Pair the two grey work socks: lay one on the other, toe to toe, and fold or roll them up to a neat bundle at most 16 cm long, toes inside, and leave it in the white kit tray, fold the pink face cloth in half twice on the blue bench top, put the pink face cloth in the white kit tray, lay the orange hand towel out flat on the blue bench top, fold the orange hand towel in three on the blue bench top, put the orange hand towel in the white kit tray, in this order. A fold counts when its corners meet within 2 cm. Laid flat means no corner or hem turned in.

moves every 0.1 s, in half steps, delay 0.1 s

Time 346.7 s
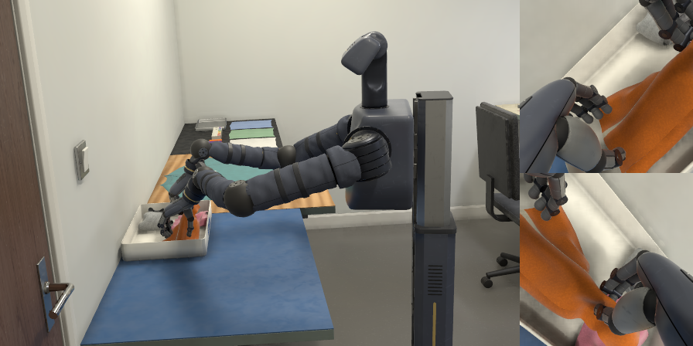C515 R428669758516598508404518481003t515537624i521556626m504554625r487550622l473551610e518633781 L427674721499600508597503477048t515485624i521422625m504421625r488421621l473419609e482621636

L501524514498498499500
L502524508498498499500
L501522503
L500520500
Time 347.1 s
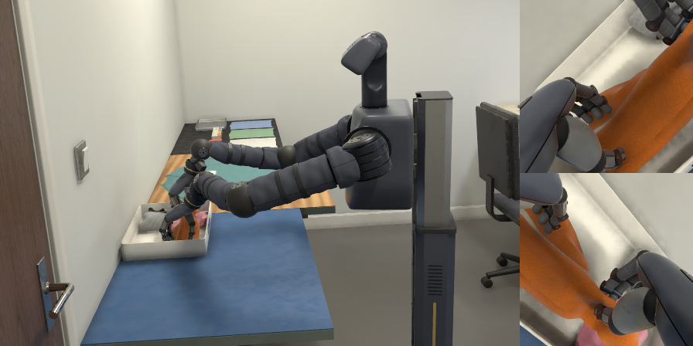C515 R428669758516598508404518481003t515537624i521556626m504554625r487550622l473551610e518633781 L427679723499600507598502478048t515485624i521422625m504421625r488421621l473419609e483623639

L500520500
hold
L502504501
hold
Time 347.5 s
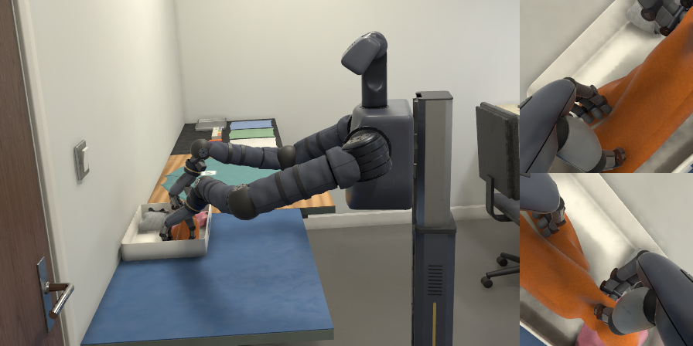C515 R428669758516598508404518481003t515537624i521556626m504554625r487550622l473551610e518633781 L427681723499600507598502478048t515485624i521422625m504421625r488421621l473419609e484625640

hold
hold
L500502500
L500504500
L500506500t500501500
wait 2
L500506500t500492500i500508500m500508500r500508500l500508500
L503508499t500488500i500512500m500512500r500512500l500511500
Li500512500m500512500r500512500l500511500
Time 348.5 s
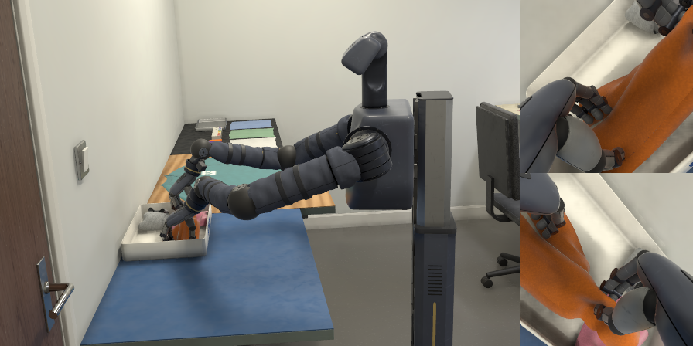C515 R429668758516598508404518481003t515537624i521556626m504554625r487550622l473551610e518633781 L427682723500600507598502478038t514481624i521428626m504428625r488427621l473426609e484625640

L502508497t501497500i500502500m500501500r500505500l500505500
L502508497t501490498i500505499m500502499r500505500l500505500
L501510498t502484496i500508498m500503499r500504500l500505500
L503510499t501483496i500510498m500505499
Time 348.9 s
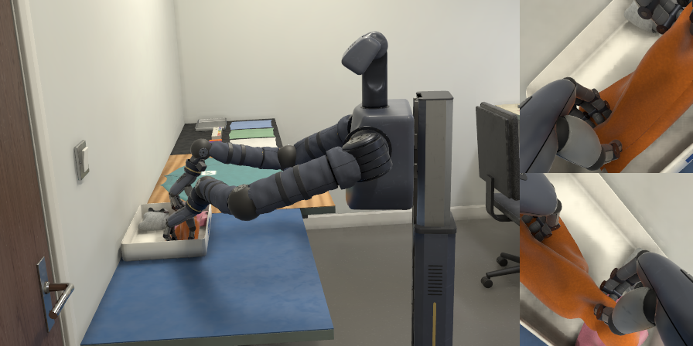C515 R429668758516598508404518481003t515537624i521556626m504554625r487550622l473551610e518633781 L428682723500600507598502478020t515470623i521436625m504433625r488435621l472433609e484625639

L504508498t501488497m500504499r500503500l500503500
Lt501492498i499506498m500504499r500503500l500503500
L504508498t500495499r500503500
Lt500497500i499505499m500503500r500503500l500502500
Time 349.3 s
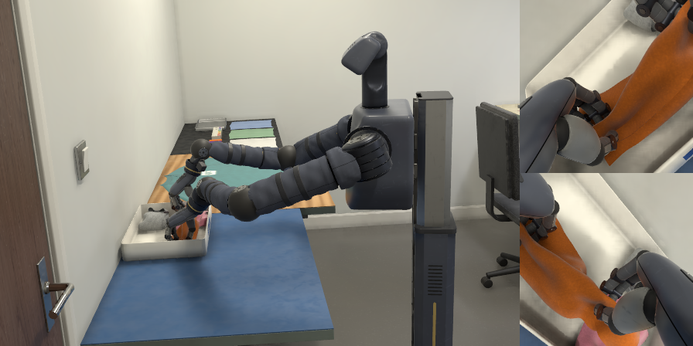C515 R429668758516598508404518481003t515537624i521556626m504554625r487550622l473551610e518633781 L428682723499600507598503478010t516462622i521438624m504436624r488439622l472437609e484626639

Lt500499500i500503499m500502500
Lt499502501i500503500m500501501r500502500l500501500
Lt499503501i500502500r500502500l500502500
Lt499504501
Lt499500500i500504499m500502499r500502500
Lt500493498i500507498m500503499
L504510498t501489497i500508498m500504499
hold
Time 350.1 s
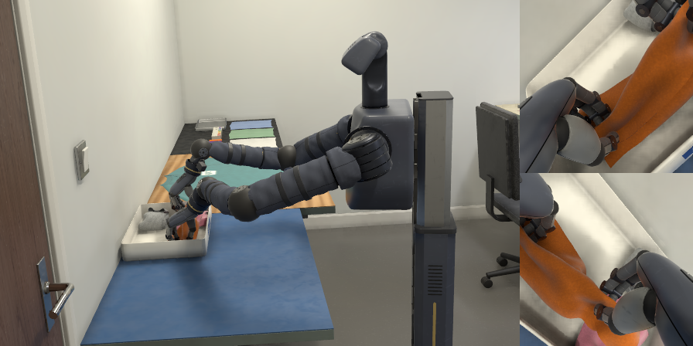C515 R429668758516598508404518481003t515537624i521556626m504554625r487550622l473551610e518633781 L429682723499600507598503478010t516464622i521439625m504438624r488441622l472440609e484626639

L504510498i500508498
Lt500491497i500509497m500504499r500502500l500501500
Ll500502500
L503512499r500502500
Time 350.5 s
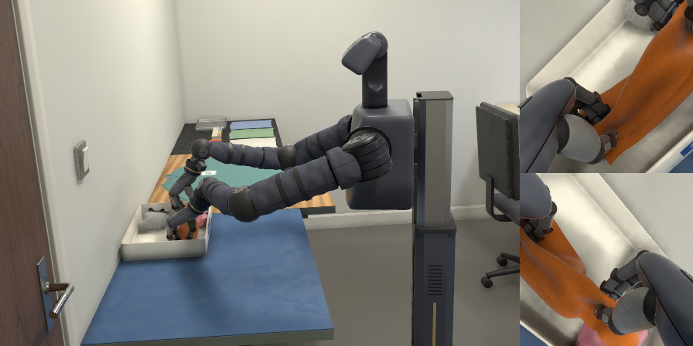C515 R429668758516598508404518481003t515537624i521556626m504554625r487550622l473551610e518633781 L429682723499600508597503478005t516460622i521440625m504440624r488442622l472441609e484626638

Li499508498
hold
Lr500502499
Lt501491497m500503499l500501500
Li500509497
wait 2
R500494500497500505500 L500494496r500502500
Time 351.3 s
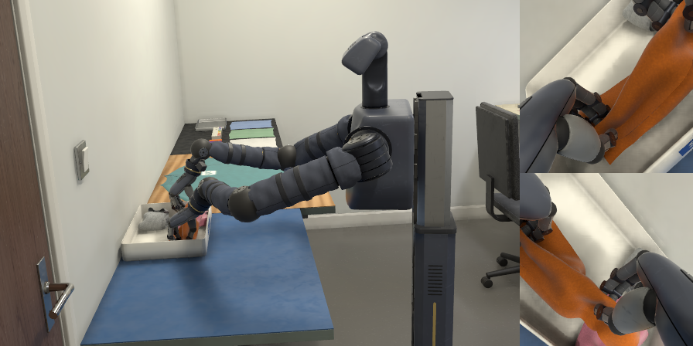C515 R429668758516598508404518481003t515537624i521556626m504554625r487550622l473551610e518633781 L429682723499600508597503478004t516460622i521441625m504441624r487444622l472443609e484626638

R499488502496500511500 L500476493500500500500
R499484502495500516500 L498460492501500503500m500503499
R500482500496500519500 L499454490500500507500l500501500
R502476501496502523500 L499452490504498514500
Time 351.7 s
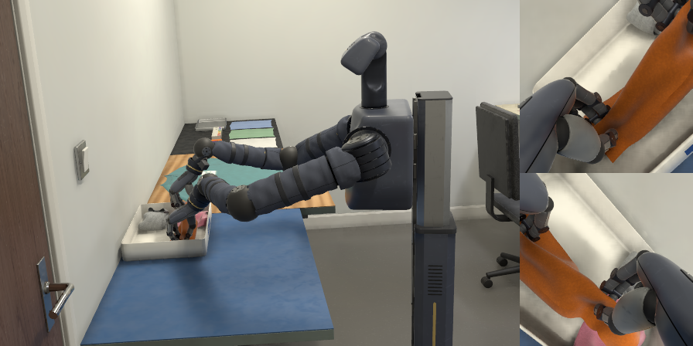C515 R428666758507600505402508480003t516537624i521556626m504554625r487550622l473551610e522635785 L429676721497600508597504478004t516460622i521441625m504442624r487445622l472443609e483623635

R500472500494502526500 L499450490505498519500
R500468500493500531500e537516528 L497448489505498524500e494482471
R500468500493502535500e541518529 L498448487504498528500
R499468502492502537500e541524522 L497450489506500529500i499509497
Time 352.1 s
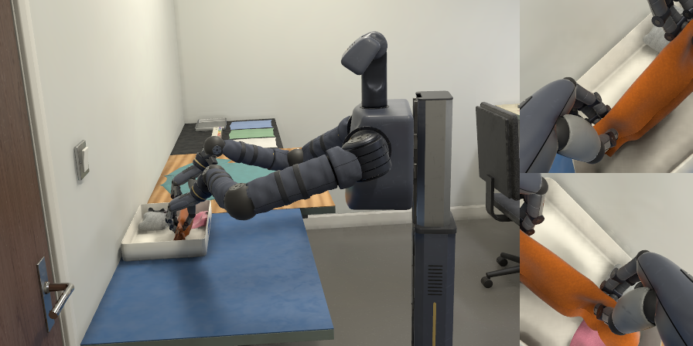C515 R427659758486599501403486481003t516538624i521556626m504554625r487550622l473551610e530639790 L428665719481598511596520480004t516460622i521441625m504442624r487445622l472444609e482620629

R499470502492502537500 L497454489506498529500t500490497
R496474502493500535500 L494462490507498532500
R494478503491500534500i499489496 L493470491506498534500m501503499
R491480504490502536500 L492476493504498533500r500502500
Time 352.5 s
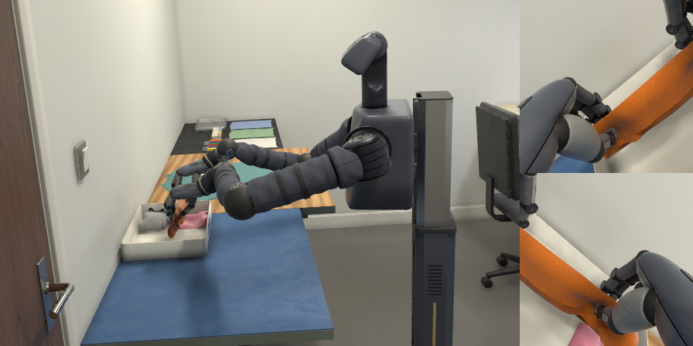C515 R425653757459591495410459483002t516538623i521556626m504554625r487550622l473551610e538645793 L426655717459590515588544482003t517460622i521440625m504442624r487445622l472444609e482621625

R491482504492502537500 L490480494504498533500i499510497
R491484504493500535500 L490484494506498534500l500501500e504512498
R492486502492500533500m500495498 L490484494507498532500e503508495
R494490503493500528500 L491488495505498526500t500490496i500511496
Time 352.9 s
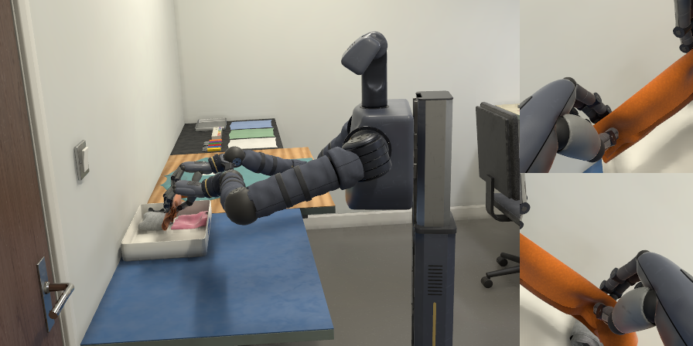C515 R423648757436576489425435487002t517538623i521557626m504554625r487550622l473551610e544652791 L424650717438576518575565485003t517460622i521440626m504443624r487446622l472444609e483623624

R494492503494500522500 L494492494502498520500m500503499
R495496504497502512500t500515495r500498500 L498496496501498510500
hold
hold
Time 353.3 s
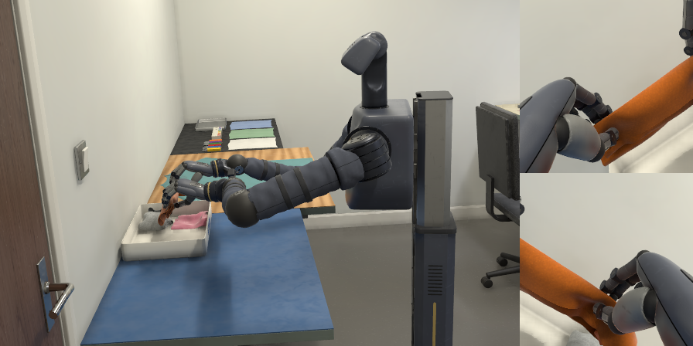C515 R422646757427567487434426490002t517538623i521557626m504554625r487550622l473551610e546655789 L422648716429568519567573487003t517460622i522441626m504443624r487446622l472445609e483624624

Ri499487496l500499500
Rm500494498
hold
Rt500516494r500498499
Ri498487495m501494497r500497499l500499500
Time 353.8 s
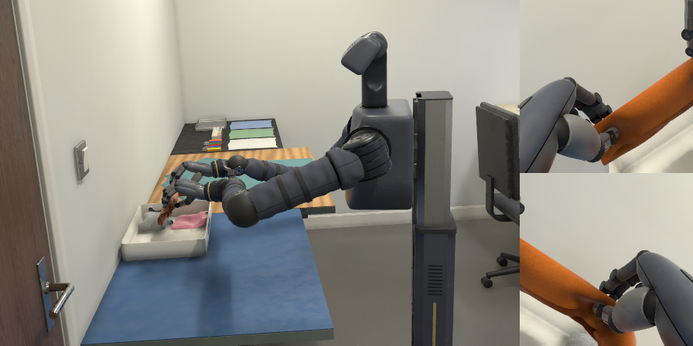C515 R422646757427567487434425490002t517538624i521556627m504554626r487549622l472550610e546655788 L422648716429568519567574487003t517460622i522441626m504443624r487446622l472445609e483624624

hold
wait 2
R507500481502500492500 L507498476499500495500
R514498457503500483500 L516496454496500486500
R520494435504500477500 L521494433496500479500
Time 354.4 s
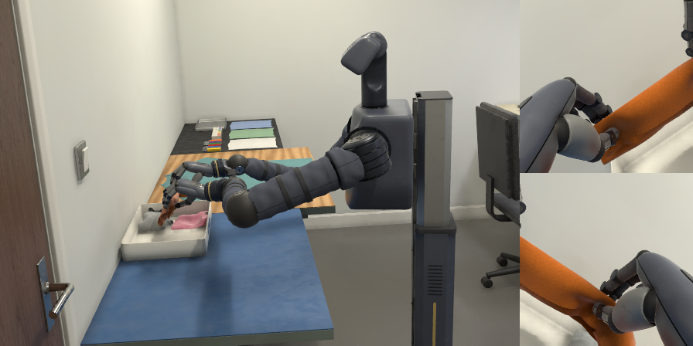C515 R423646753430571487430429489002t517538624i520556626m505554626r487548622l472549610e545656787 L424647712432571518570570486003t517460622i522441626m504443624r487446622l472445609e483623619

R525494422503500474500 L525492422496500475500e507472425
R525496417503498471500 L524492419497500473500e511466418
R525498417503498471500 L526492420496500472500e516468421
R525498417503500474500 L526496420496500475500e522472423
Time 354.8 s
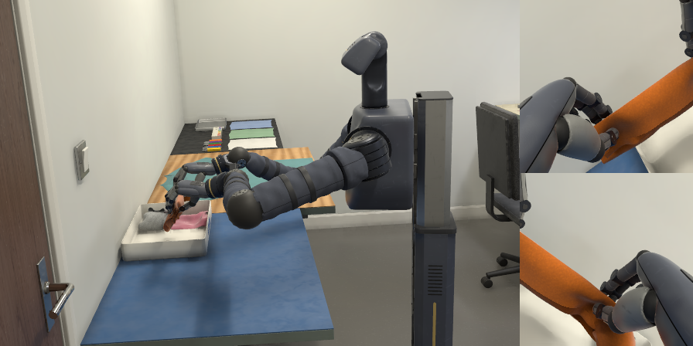C515 R429645735446583488418444487002t517538624i520556626m505553625r487548622l472549610e538656779 L430646695447583516582555485003t517460622i522441625m504443624r487446622l472445609e486617602

R524502415504500477500 L525498417497500477500
R523506409503498479500 L524504412497500482500
R521508408503498483500 L520508410497500485500
R521510408502500485500e464488458 L520510410497502485500i499510497e549476420
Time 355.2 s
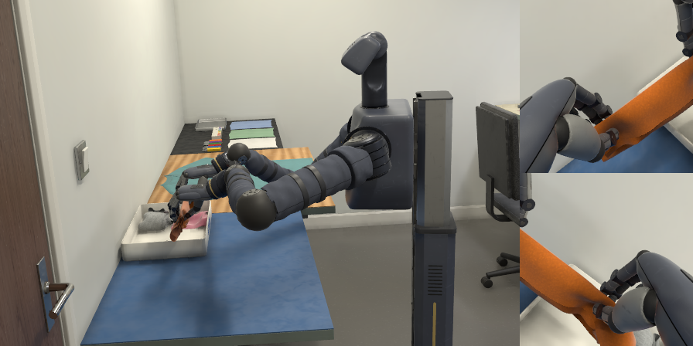C515 R435647716459591490411458485002t517538624i520556626m505553625r487548622l472549610e530656768 L436647676459590515589543484003t517460622i522441625m504443624r487446622l472445609e494613585

R520510407501500487500e457470479 L521512408496500486500e554474423
R519512409503500488500e459468476 L520512410497500489500e560478429
R520514410503500488500e466482452 L520512410498500487500r500502499
R521512408503500488500e473492435 L521512408498500487500t500488496
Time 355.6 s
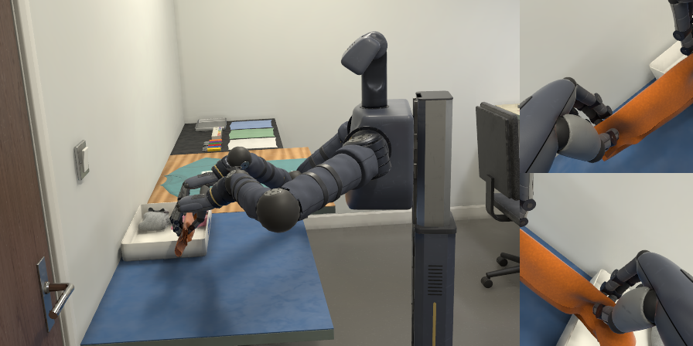C515 R439650696468594492407467485002t517538624i520556626m505553625r487548622l472549610e521650760 L441650656468594513593534483003t517461622i521442626m504443624r487446622l472445609e507608569

R521514408503500488500e479494430 L520512410498500487500
R520518414501500487500e482490436 L520516414496500486500m500503499
R519524423501500487500e475478455 L519524423496500486500l500501500
R519534439501500487500e473470479 L518534441496500486500i499510496
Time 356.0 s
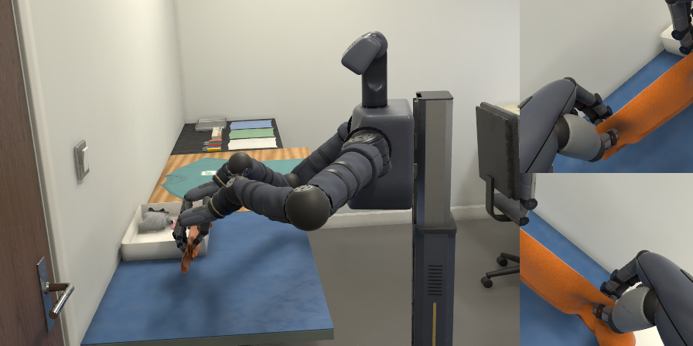C515 R444654676477597493404477485002t517538624i520556626m505553625r487548622l472549610e516648747 L446654637477597511595525482003t517461623i521442626m504444624r487447622l472445609e522603558

R516542456502500485500e476468493 L516544456497500485500
R517548466502500485500e480470495 L517548463497500485500
R520548470502500485500e481472496 L520550470496500484500
R531542479502500480500e480470498 L531544479496500479500
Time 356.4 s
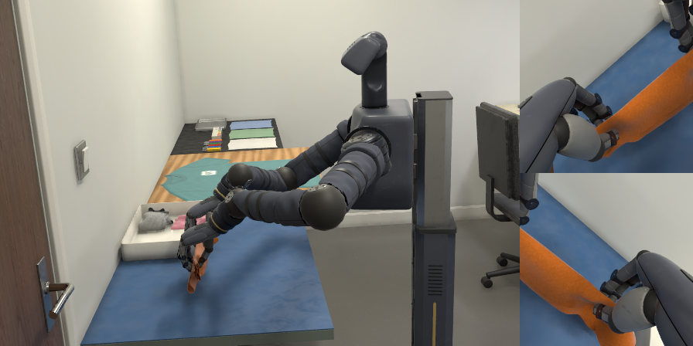C515 R449665668488599495402488484002t517537624i520555626m505553625r487548622l472549610e512641745 L450664628489599509598513482003t517461623i521442625m504444624r487447622l472446609e527603556

R540534487503500474500e481468501 L540534487496500475500
R547528495505500473500e481466505 L548526493495500474500i499510497
R550522497505498473500e482464508 L549522499493500473500
R551520500505500473500e484466507 L551522500495500474500
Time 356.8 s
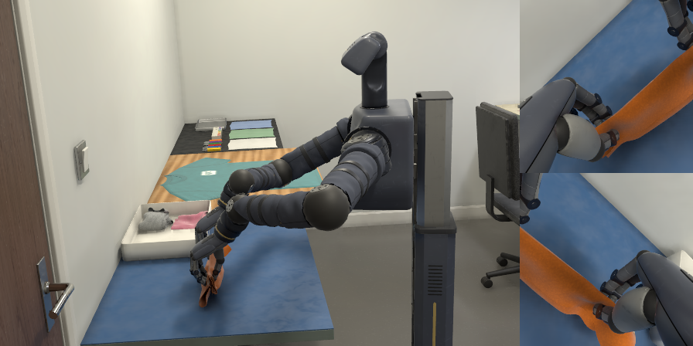C515 R460671666508600498402508484002t517537624i520555626m505553625r487548622l472549610e507634746 L461671626508600505598493482003t517461623i521442626m504444624r487447622l472446609e528603555

R549522499503500474500e485468505 L549522499495500476500t500487495m500503499
R548522498503500479500e488474505 L548524498496500479500
R547520500503500483500e494482503 L547522500497500482500
R541520501501500487500e500496504 L541520501496500486500r500502500
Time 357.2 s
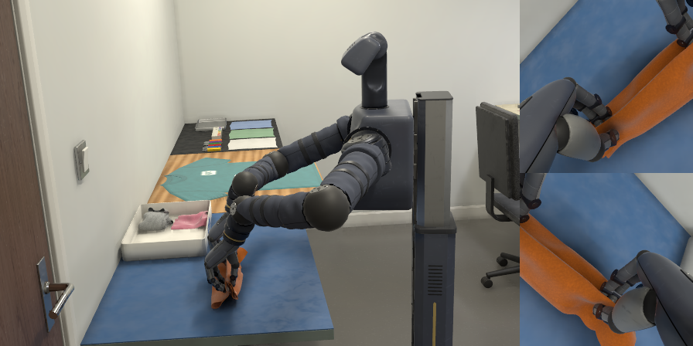C515 R470676665522597501404522485002t517537624i520555626m505553625r487548622l472549610e505629747 L471676626523597503596478482003t517461623i521442626m504444624r487447622l472446609e528603555

R536518502502500489500 L535518500498500492500
R534518501 L534518501499500495500
R531516499500500496500 L530516501499500495500
R519510499 L519510499
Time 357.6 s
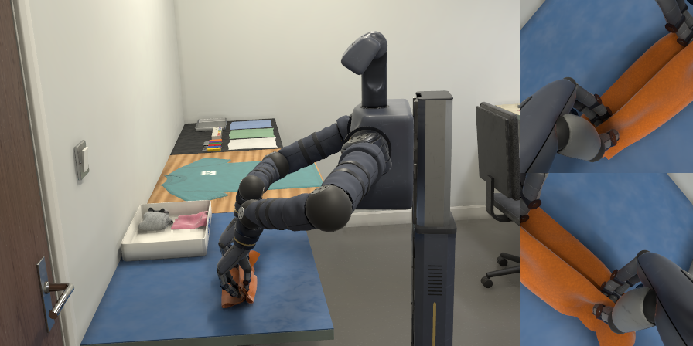C515 R479680666529596501405529485002t517537624i520555626m505553625r487548622l472549610e506631748 L480680626529596501594471483003t517461623i521442626m504444624r487448622l472446609e529603555

R506504501
hold
hold
R502500501500498504500 L500500500501500505500
R502502501497498512500 L500500500504500514500
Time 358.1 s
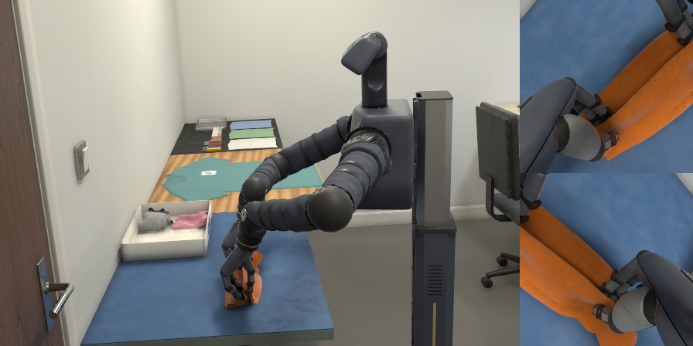C515 R479680666529596501405529485002t517537624i520555626m505553625r487548622l472549610e506631749 L481681626529596501594472483003t517461623i521442626m504444624r487448622l472446609e530603554

R502502501498500520500 L503502499505500519500
R504502500498500524500 L503502499505500524500
R504502500497500526500 L503502499504500525500i500510496
R504504500495500525500 L502502501504500525500
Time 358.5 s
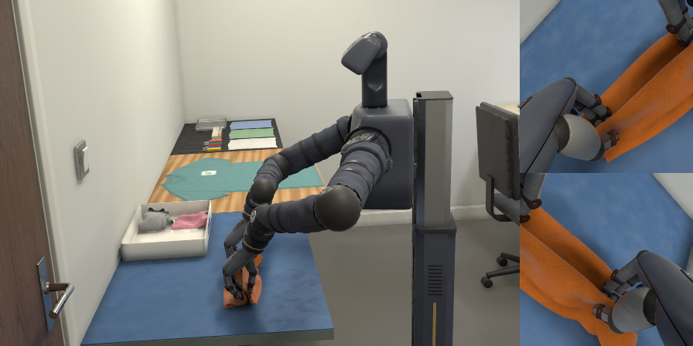C515 R479681666514599499402514484002t517537624i520555626m505553625r487548622l472549610e507632751 L480681626514599504598487482003t517461623i521442626m504444624r487448622l472446609e535603552

R502504501495500520500 L502502501504500521500
R502504501497500517500 L502502501504500516500
hold
L500500500
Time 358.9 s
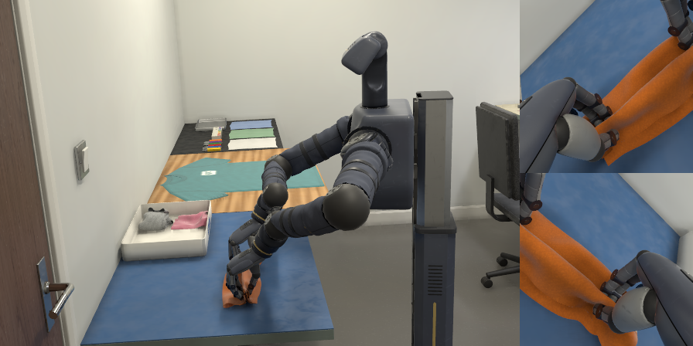C515 R480681666499600497401499484002t517537624i520555626m505553625r487548622l472549610e508634753 L480681626499600507598502482003t517461623i521442625m504444624r487448622l472446609e538602551

hold
hold
Rt500513495i500491497m500498499r500503500l499503500 Lt500490497i499507498m500501500r500498500l500498501
Rt499498499i501506500m499511501r500511501l496514502 Lt499505500i500494500m500489501r500491501l498489502
Rt498479501i501521500m499525501r498530501l498530501 Lt498522501i500481500m500479501r500474500l499476501
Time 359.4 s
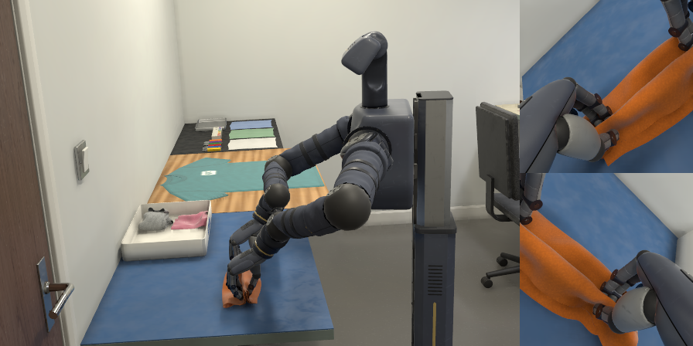C515 R479681666499600497401499484003t517537624i521556626m504555625r487551622l471553610e508634753 L480681626499600507598502482004t517461623i521441626m504442625r487445622l471443610e538602551

Rt498473501i500526500m500528500r499529500l501532500 Lt498529502i500476500m500475501r500471499l501472499
Rt499474500i500519499r501520499l503522498 Lt499525501i500480500r501478499
Rt500487499i500511499r502510499l503510498 Lt500512500m500491500l502490498
Rr502506499
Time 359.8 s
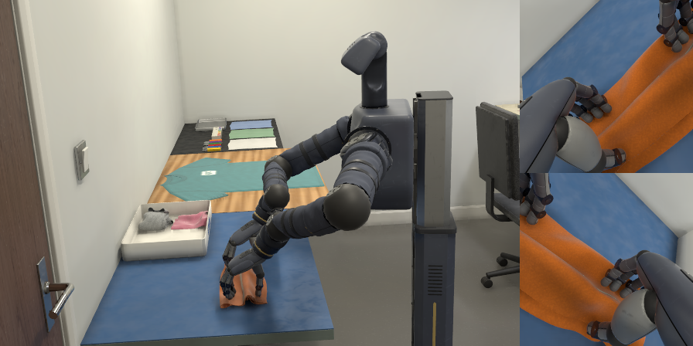C515 R479682666500600497401499484056t515511624i521581626m504582626r487579622l472584610e508634753 L480681626500600507598502482056t515489625i521417626m504418626r487416622l472416610e538602551

hold
Rl500501500 Ll500499500
Rt500501501r500501500
hold
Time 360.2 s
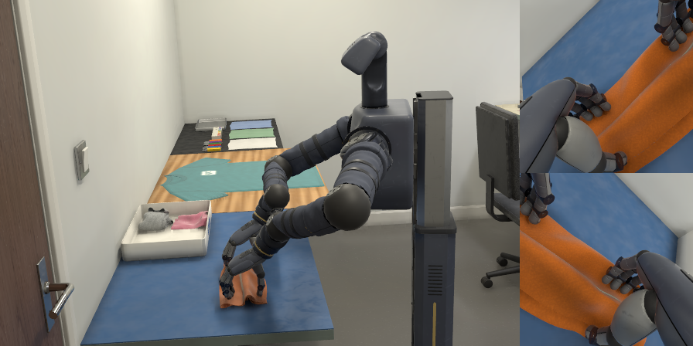C515 R479681666500600497401499484059t515510624i521583626m504583626r488584621l472586610e508634753 L480681626500600507598502482058t515490624i521417626m504417626r488416622l472414609e538602551

R501502498t500501500 L500502500
R500504500
R500504500
R500504500
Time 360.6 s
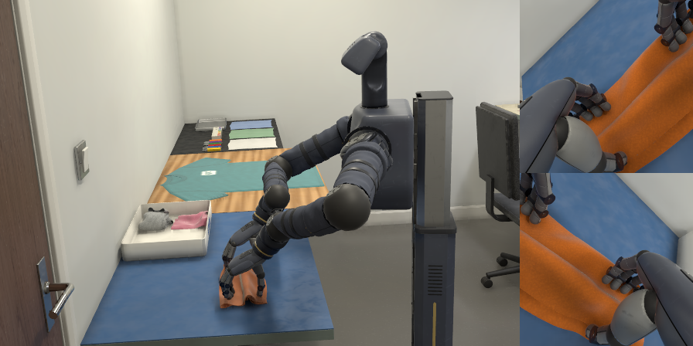C515 R479682665500600497401499484058t515511624i521583626m504583626r488584622l472586610e509634753 L480682626500600507598502482058t515490624i521417626m504417626r488416622l472414609e538602551

L502502501
hold
hold
R502502501
L500502500
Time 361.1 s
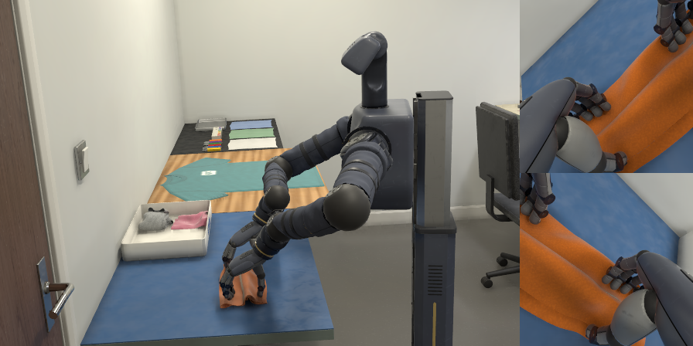C515 R479682665499600497401499484058t515511624i521583626m504583626r488584622l472586610e509635753 L480682626500600507598502482058t515490624i521416626m504417626r488416622l472414609e538602551

R500502500
hold
hold
L499502502
R500502500
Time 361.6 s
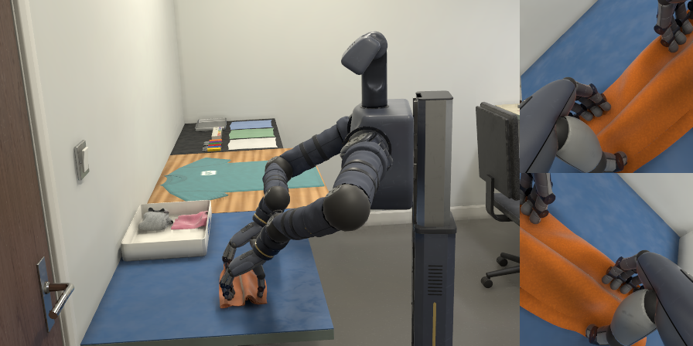C515 R479683665499600497401499484058t515511624i521583626m504583625r488584622l472586610e509635753 L480682626500600507598502482058t515490624i521416626m504417626r488416622l472414609e537602552

hold
hold
Rm499501500
L500502500
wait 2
Rm500501500 L500500500
R499492502e501492503 L500492500e503490499
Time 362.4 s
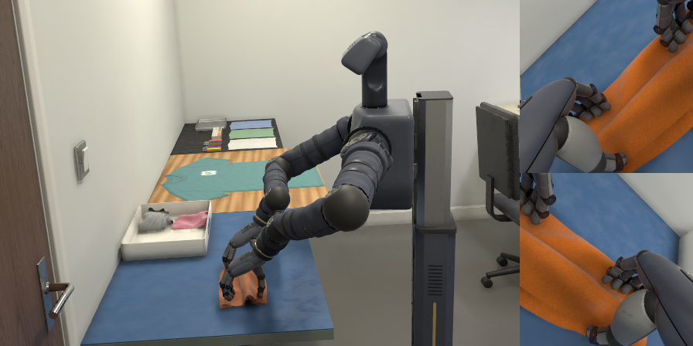C515 R479683665499600497401499484058t515511624i521583626m504583625r488584622l472586610e509635752 L480683627500600507598502482058t515490624i521416626m504417626r488416622l472414609e537603552

R499476502e501476503 L500476500e503474499
R500460500e499460502 L500460500e501460498
R503450499e497454501 L500448500e503454499
R502450501m500499500e499456502 L500450500e504456498
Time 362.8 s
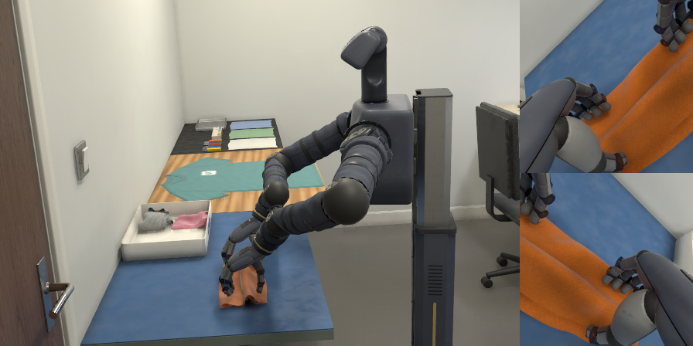C515 R479677665500600497401499484058t515511624i521583626m504584625r488584622l472586610e509627753 L480676626500600507598502482058t515490624i521416626m504417626r488416622l472414609e538595551

R500454500e500458500 L500456500e503458499
R500456500e500458500 L502458501e500458500
R500462500e502460501 L499462502e497460501
R500476500e503468502 L499474502e495466501
